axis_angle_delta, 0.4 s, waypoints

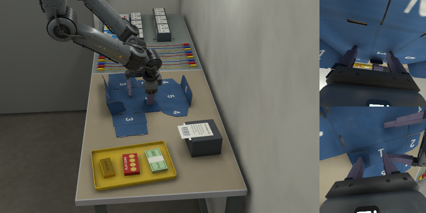R 365 -59 43, -2 31 -95, -6 95 31, 55. L 333 8 21, 3 -63 -78, 100 4 0, 84. Base. Camera 254 -1438 913, 9 83 -56, 99 -11 0

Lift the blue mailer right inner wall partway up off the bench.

right position: 0.1 -3.9 2.0; rotation: -1.00 -0.07 -0.01 6.5
left position: -0.5 0.0 -1.0; rotation: 0.99 0.15 0.04 0.8; gripper: 8.5
base: 0.0 0.0 0.0
